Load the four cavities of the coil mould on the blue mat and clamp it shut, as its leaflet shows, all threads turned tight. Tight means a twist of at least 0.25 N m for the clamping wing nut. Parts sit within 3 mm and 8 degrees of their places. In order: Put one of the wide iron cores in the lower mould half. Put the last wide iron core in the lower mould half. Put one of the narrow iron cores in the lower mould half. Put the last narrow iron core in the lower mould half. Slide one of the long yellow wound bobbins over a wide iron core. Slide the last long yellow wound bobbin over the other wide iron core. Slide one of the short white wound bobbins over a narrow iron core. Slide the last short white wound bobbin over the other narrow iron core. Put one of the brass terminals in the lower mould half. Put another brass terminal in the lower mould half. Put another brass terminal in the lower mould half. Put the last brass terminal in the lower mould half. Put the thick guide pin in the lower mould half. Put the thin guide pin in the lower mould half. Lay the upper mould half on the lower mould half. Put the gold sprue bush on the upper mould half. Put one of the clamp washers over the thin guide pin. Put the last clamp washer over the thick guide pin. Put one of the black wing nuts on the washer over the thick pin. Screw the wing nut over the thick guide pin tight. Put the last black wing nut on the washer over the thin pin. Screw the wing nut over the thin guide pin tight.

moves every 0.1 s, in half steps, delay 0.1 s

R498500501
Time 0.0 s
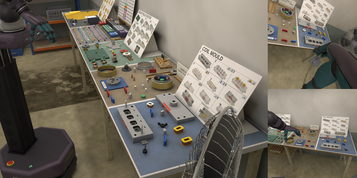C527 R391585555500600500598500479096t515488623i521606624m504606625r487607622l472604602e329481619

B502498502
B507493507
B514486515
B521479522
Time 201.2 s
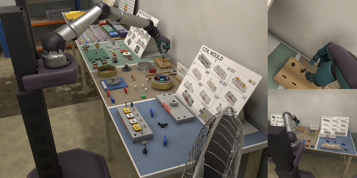C527 R544657696503600501595497532010t515529624i515565625m506544574r490540566l478539559e451572635

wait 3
R499496496
hold
hold
R499496496
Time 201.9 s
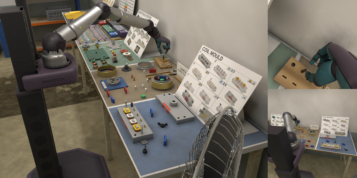C527 R544657696503600501595497532010t515529624i515565625m506544574r490540566l478539559e451572635

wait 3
R499506496
R499514496
R497528497
R497538499
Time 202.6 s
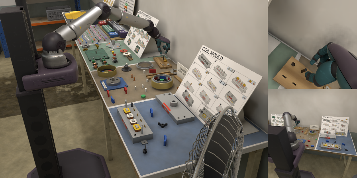C527 R544658696503600501595497532010t515529624i515565625m506544574r490540566l478539559e451573635

R497538499
R497530499
R499516498499498498500
hold
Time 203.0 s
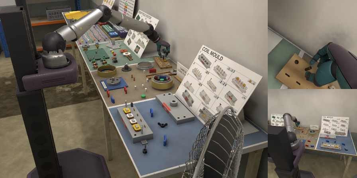C527 R544664696503600501595497532010t515529624i515565625m506544574r490540566l478539559e451576636

hold
R499498496500500500500
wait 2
Rt500504500i500497500
hold
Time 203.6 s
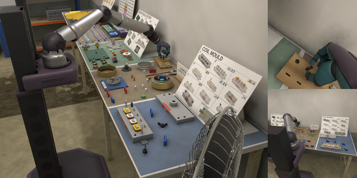C527 R544665696503600501594497533009t515530624i515565625m506544574r490540566l478539559e451577636

Rt500504500i500497500
Rt500504500i500496500
hold
Rt499504500i500496500
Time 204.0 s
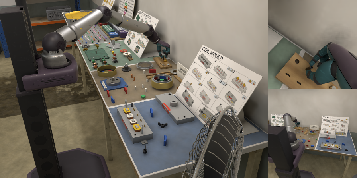C527 R544665696503600501594497533002t515535624i516560625m506544574r490540566l478539559e451577636

Rt499504500i500496500
Rt500504500i501496500
Rt500502499i500498499
Rt501508497i501492497m500500498r500500498l501500499
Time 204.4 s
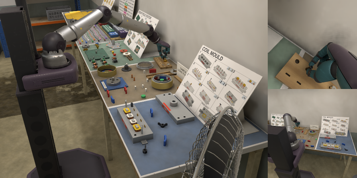C527 R544665696503600501594497533000t515537625i516558626m506544574r490540566l478539559e451577636

Rt502514494i502486494m500500497r500500497l501500497
Rt502516494i503485494m500500497r500500497
R497496499i503485494m500500497r500500497l501500497
R497490499m500500497r500500497
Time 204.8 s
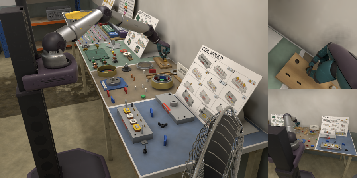C527 R544665696503600501594497533000t515538624i517557625m506544571r490540563l479539556e451577636

R497482499m500500497r500500497l501500498
R499472496m500500497r500500497l500500498
R499456496
R498438494m500500497r500501497l500500498
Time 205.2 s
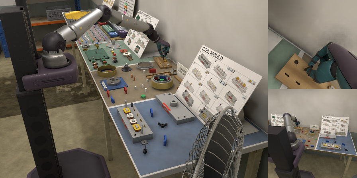C527 R544661696503600501594497533000t515538624i517557625m507544567r490540559l479539554e451574636

R495426480500502500500
R490426459500506500500m500500497l500501498
R484438425500510500500
R477456391500514500500m500501498r500501499l500501499
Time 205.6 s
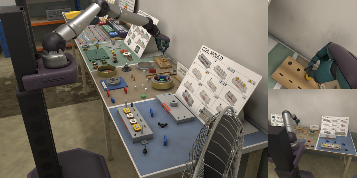C527 R543650691503600501595496531000t515538624i517557625m507544564r490541557l479540552e448563633

R472474364500518500500
R468488346500522500500
R465496339500522500500t503515494r499502499l500501499
R466498334498522501500
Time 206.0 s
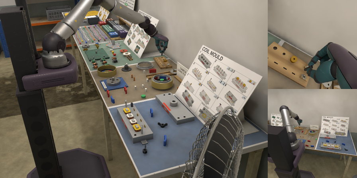C527 R538647668504600501598496520000t515539624i517557625m507545563r490542556l478541551e441548628

R466498334499522503500
R465498332499524503500
R464498335500524500500
R464498335500522500500
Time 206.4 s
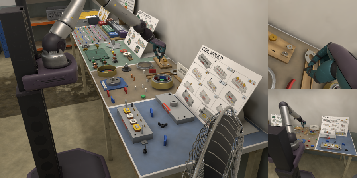C527 R532647641503600500600497507000t516539623i517557625m507545563r490543556l478541551e438538621

R464498337500522500500
R466498334498522501500
R466500334498522501500
R466500334500522500500
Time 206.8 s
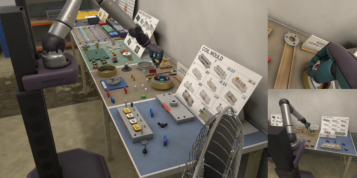C527 R526647614504600500600496495000t516539623i517557625m507545563r490543556l478541551e437531613

R466500334500522500500
R466498334500524500500
R464498335500522500500
R464498335500522500500
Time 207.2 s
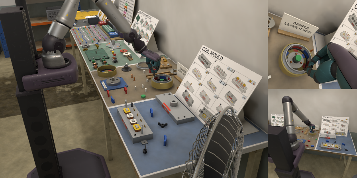C527 R520647588504600499598496482000t516539623i517557625m507545563r490543556l478541551e439526601

R464500335501522502500
R466500334499524503500
R466498334498524501500
R464498337498522501500
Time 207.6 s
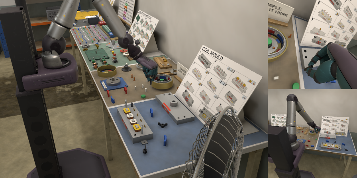C527 R514647561503600499595497469000t516539623i517557625m507545563r490543556l478541551e441523585

R464498337500522500500
R464500335500522500500t503514495
R466500334500522500500
R466498334500522500500
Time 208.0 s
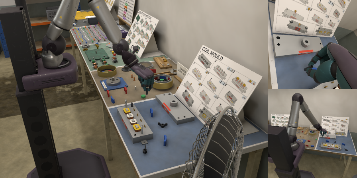C527 R509647534503600498591497458000t516539624i517557625m507545563r490543556l478541551e441521568

R464498337500524500500
R464498335499524498500
R464498337499522498500
R464498335499522498500
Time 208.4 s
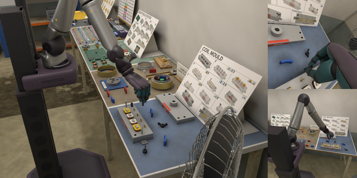C527 R504647511503600498585497448000t516539624i517557625m507545563r490543556l478541551e440522554

R464500341500522500500
R465504351500522500500
R471514374500518500500
R478526406499514498500
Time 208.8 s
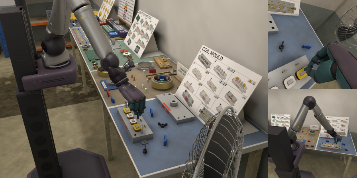C527 R497648483502600498578497437000t516539624i517557625m507545563r490543556l478541551e433526533

R485536439
R491542469
R496540489
R497530499
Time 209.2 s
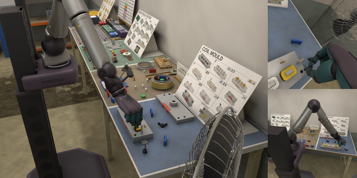C527 R495655475503600498575497434000t516539624i517557625m507545563r490543556l478541551e435531527

R499518503
R498508501
hold
hold
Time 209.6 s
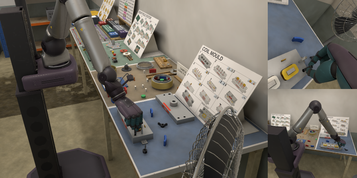C527 R495657475503600498575496434000t516539624i517557625m507545563r490543556l478541551e437533526

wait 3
R497498503
R498500505
hold
hold
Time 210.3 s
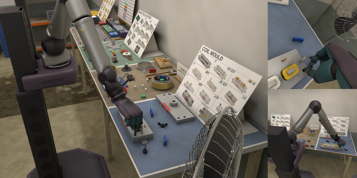C527 R495657475503600498575496434000t516539624i517557625m507545563r490543556l478541551e438533527

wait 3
R496498501497500499500
R494500502497500497500e516500516
R494500502494500496500e521500518
R496502501e520502514
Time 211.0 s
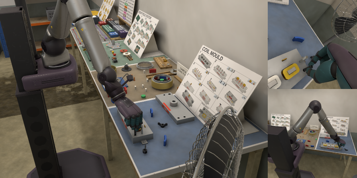C527 R495657475504600497575495434000t516539624i517557625m507545563r490543556l478541551e440533529

R498504501e513504508
hold
R499502503
R497500503
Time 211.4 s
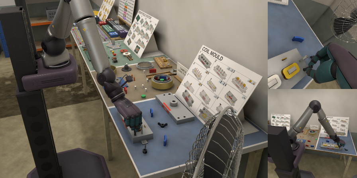C527 R495658475505600495575493434000t516539624i517557625m507545563r490543556l478541551e441533529

hold
R496500501
R497500499
R497502499
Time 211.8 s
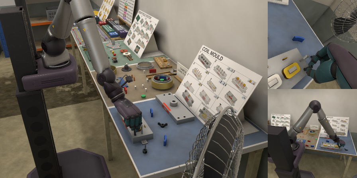C527 R495659476505600495575493435000t516539624i517557625m507545563r490543556l478541551e441533530

R498502501
R499506503
R499508503
R498512501
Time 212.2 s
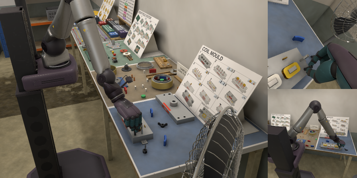C527 R495659476505600495575493435000t516539624i517557625m507545563r490543556l478541551e442534529

R498512501
R498512501
R498510501
R498510501
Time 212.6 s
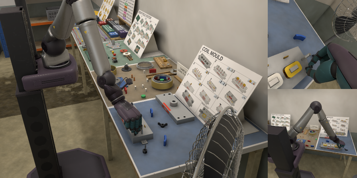C527 R495661476505600495575493435000t517539624i517557625m507545563r490543556l478541551e443535529

R498508501
hold
hold
Rt502511496i501487495
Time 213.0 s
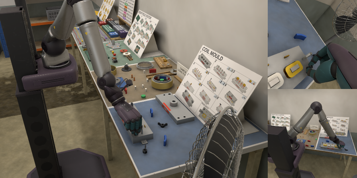C527 R495663476505600495575493435000t517539624i517557625m507545563r490543556l478541551e444536529

Rt500504499i500495499
Rt500499500i500501500
Rt500497500i501503500
Rt500496500i500504500
